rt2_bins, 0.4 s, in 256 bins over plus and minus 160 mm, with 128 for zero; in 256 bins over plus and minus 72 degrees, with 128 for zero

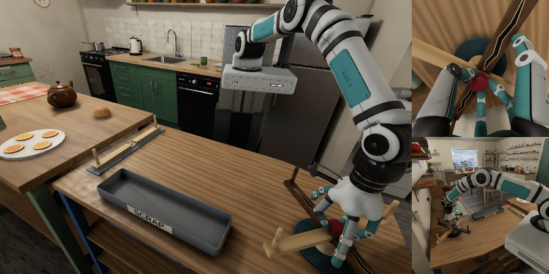R 702 236 84, 0 -1 -100, 7 100 -1, 27, tips 0 -22 145, 89 -29 145, 12 16 145, -11 19 145, -91 -29 144. Camera 1040 -64 510, -85 -10 -52, -15 99 4

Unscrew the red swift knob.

0 128 128 128 128 128 208 236 128 128 128 128 128 128 128 128 128 127 127 128 129 128 128
